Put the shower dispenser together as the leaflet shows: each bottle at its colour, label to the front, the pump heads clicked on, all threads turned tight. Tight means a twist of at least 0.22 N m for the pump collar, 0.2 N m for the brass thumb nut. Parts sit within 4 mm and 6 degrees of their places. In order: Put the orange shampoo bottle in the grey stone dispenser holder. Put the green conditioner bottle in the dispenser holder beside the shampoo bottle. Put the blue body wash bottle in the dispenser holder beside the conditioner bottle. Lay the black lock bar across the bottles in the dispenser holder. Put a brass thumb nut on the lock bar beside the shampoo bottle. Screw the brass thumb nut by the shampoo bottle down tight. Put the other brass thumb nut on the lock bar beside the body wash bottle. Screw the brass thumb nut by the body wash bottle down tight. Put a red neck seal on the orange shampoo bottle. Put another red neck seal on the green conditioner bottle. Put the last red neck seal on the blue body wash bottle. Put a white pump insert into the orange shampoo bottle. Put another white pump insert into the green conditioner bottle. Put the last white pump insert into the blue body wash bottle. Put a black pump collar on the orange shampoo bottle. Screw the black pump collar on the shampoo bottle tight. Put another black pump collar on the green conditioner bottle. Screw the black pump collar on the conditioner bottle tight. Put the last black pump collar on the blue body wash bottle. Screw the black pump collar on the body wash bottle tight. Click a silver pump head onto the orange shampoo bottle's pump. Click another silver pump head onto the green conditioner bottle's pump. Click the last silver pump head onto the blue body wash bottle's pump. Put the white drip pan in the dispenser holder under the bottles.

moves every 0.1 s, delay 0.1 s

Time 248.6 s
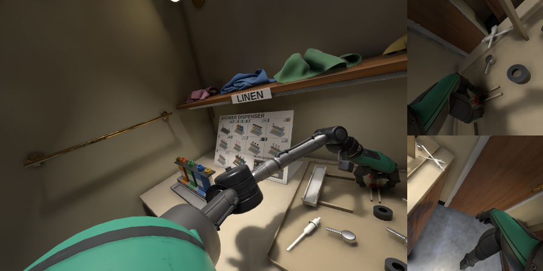C516 R592587208500600500592500540096t515488623i521606624m504606625r487607622l472604602e554583127 L608606357513597523413500550020t515478625i515429626m506457574r490460566l479461559e504562334 E567509

L501500500499501500500t500494500i500505500
Lt500494500i500506500
Lt501494500i500501500
Lt501495499i500504499
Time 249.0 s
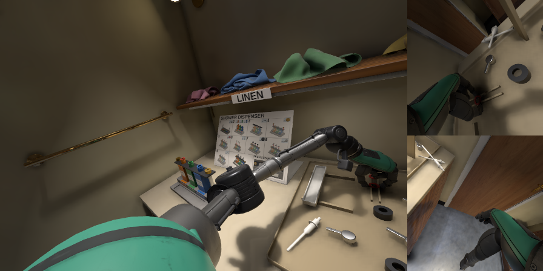C516 R592587208500600500592500540096t515488623i521606624m504606625r487607622l472604602e554583127 L608606357513597522414500551011t515472625i515436626m506457574r490460566l479461559e505562333 E567509

Lt501493498i501508498m500500498r500500498l500500498
L500500500t501492497i501510497m500500497r500500497l501500497
L500498500i501509498m500500497
L498492501t500496499i500505499m500500497r500500497l501499498
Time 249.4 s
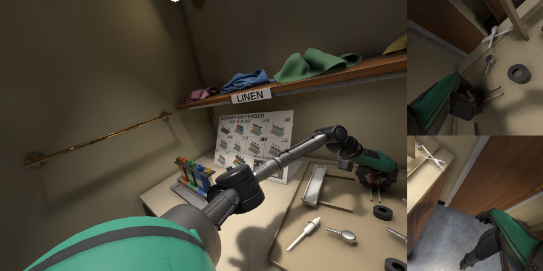C516 R592587208500600500592500540096t515488623i521606624m504606625r487607622l472604602e554583127 L608606357513597522414500551008t515470624i515438625m507456571r490460563l479461556e505562333 E567509

L496484501i501505499m500500497r500500497l500499498
L487478505m500500497
L472476510r500499498
L456478517500499500500
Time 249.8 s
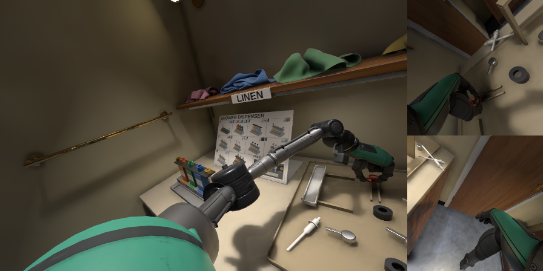C516 R592587208500600500592500540096t515488623i521606624m504606625r487607622l472604602e554583127 L603599359513597522414500550009t515471624i516438626m507456568r490460561l479460555e499561337 E567509

L445481520
L440483522t501493498i501506498m500500499l500500499
L439484522t501492498i501507498m500499498r499499499
L439485522i501508498r499499498l500499498e445485510
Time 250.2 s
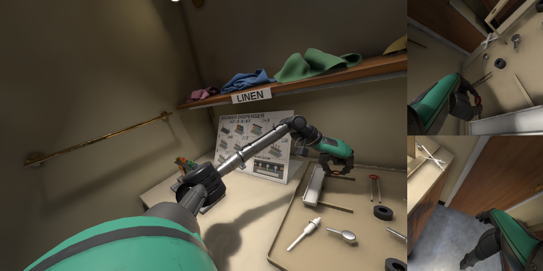C516 R592587208500600500592500540096t515488623i521606624m504606625r487607622l472604602e554583127 L580592367513597522413501550008t515471624i516438625m507456567r490459560l479460554e477559344 E567509

L439485522t501491498m500500497r500499498
L439486523m500500497r500499497l500499498
L439486523
L439485523500499501500i501509497
